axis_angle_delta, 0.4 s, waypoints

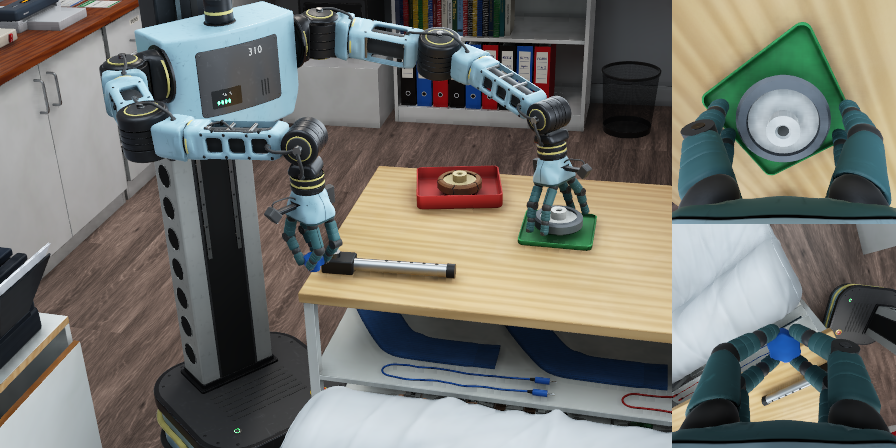R 589 -148 926, 0 0 -100, -99 -11 0, 9, tips 18 -12 130, 19 13 130, -19 13 130, -19 -12 130. L 622 439 820, 16 1 -99, 7 -100 0, 112, tips 19 66 131, 19 -66 131, -19 -66 131, -19 66 131. Base. Camera 1891 -964 1769, -74 49 -45, 58 81 -6

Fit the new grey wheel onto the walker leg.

right position: 0.0 0.0 0.0; gripper: 0.0; thumb: -0.1 1.0 -0.4; index: 0.5 -1.9 -0.9; middle: 0.5 -2.0 -1.0; ring: 0.5 1.9 -1.0
left position: 0.0 0.0 0.0; gripper: 9.3; thumb: 0.0 -1.2 0.0; index: 0.0 1.2 0.0; middle: 0.0 1.2 0.0; ring: 0.0 -1.2 0.0
base: 0.0 0.0 0.0
